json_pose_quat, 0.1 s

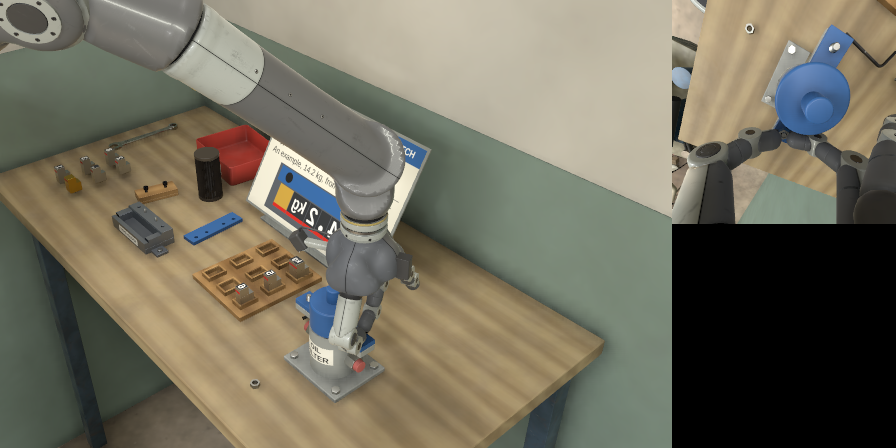R 551 -442 102, 0 0 -100, 92 39 0, 6, tips 0 -16 159, 30 125 157, 0 13 161, -30 125 157. Base. Camera -11 -1001 818, 56 61 -56, 74 -68 0
{"arm": {"position": [0.551, -0.442, 0.102], "rotation": [0.000, 0.553, 0.833, 0.000], "gripper": 0.006, "thumb": [0.000, -0.016, 0.159], "index": [0.030, 0.125, 0.157], "middle": [0.000, 0.013, 0.161], "ring": [-0.030, 0.125, 0.157]}, "base": [0.000, 0.000, 0.000]}

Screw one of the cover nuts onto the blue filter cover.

{"arm": {"position": [0.551, -0.443, 0.101], "rotation": [0.000, 0.717, 0.697, 0.000], "gripper": 0.000, "thumb": [0.000, -0.014, 0.156], "index": [0.030, 0.120, 0.161], "middle": [0.000, 0.008, 0.157], "ring": [-0.030, 0.119, 0.162]}}
